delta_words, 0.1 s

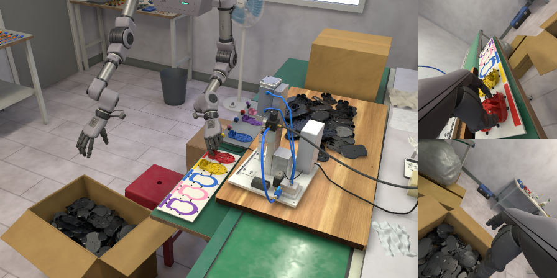R -462 913 1352, -9 99 5, -52 0 -86, 96, tips 15 -12 123, 26 105 124, 5 106 125, -16 106 122, -40 102 103. L 47 924 1367, 33 93 -17, 19 11 98, 21, tips 15 -20 124, 22 -69 126, 5 -44 74, -11 -40 66, -27 -38 59. Base. Camera 963, 1 53 85, 100 -2 0

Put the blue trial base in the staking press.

R right 0 L right 3 up 27 away 5 tipaway 0 close 2t500497500i500500500m500500500r500500500l500500500 B500500500
